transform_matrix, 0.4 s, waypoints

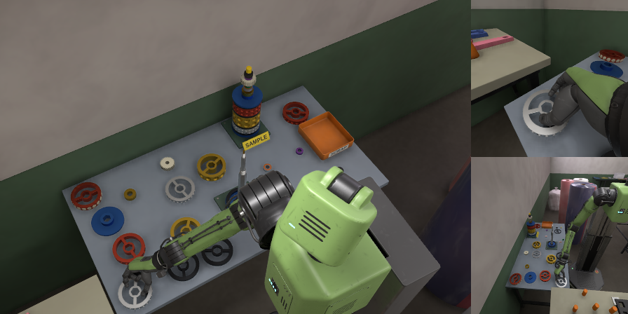R 389 -385 34, 42 32 -85, 60 -80 0, 29, tips 15 16 124, 15 77 125, 6 44 74, -10 40 66. Base. Camera 384 275 1590, -27 -52 -81, -90 44 2
matrix: 0.675 0.603 0.424 0.389 0.512 -0.797 0.319 -0.385 0.531 0.002 -0.847 0.034; gripper: 0.029; thumb: 0.015 0.016 0.124; index: 0.015 0.077 0.125; middle: 0.006 0.044 0.074; ring: -0.010 0.040 0.066
base: 0.000 0.000 0.000

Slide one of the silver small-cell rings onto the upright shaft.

matrix: 0.680 0.597 0.426 0.389 0.506 -0.802 0.317 -0.386 0.531 0.000 -0.848 0.016; thumb: 0.015 0.017 0.124; index: 0.015 0.078 0.125; middle: 0.007 0.044 0.074
